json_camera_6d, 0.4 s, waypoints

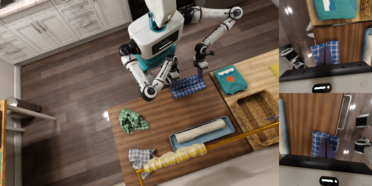R 281 -57 1198, 25 68 69, -22 -66 72, 3. L 484 -128 1194, 26 68 69, 22 65 -73, 2. Base. Camera 1976, -14 -34 -93
{"right": {"position": [0.281, -0.057, 1.198], "rotation": [-0.943, 0.333, 0.020, -0.217, -0.657, 0.722], "gripper": 0.003}, "left": {"position": [0.484, -0.128, 1.194], "rotation": [0.942, -0.336, -0.019, 0.219, 0.653, -0.725], "gripper": 0.002}, "base": [0.000, 0.000, 0.000]}

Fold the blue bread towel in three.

{"right": {"position": [0.279, -0.060, 1.191], "rotation": [-0.943, 0.333, 0.019, -0.219, -0.661, 0.718], "gripper": 0.041}, "left": {"position": [0.482, -0.132, 1.187], "rotation": [0.942, -0.336, -0.019, 0.221, 0.659, -0.719], "gripper": 0.039}, "base": [0.000, 0.000, 0.000]}
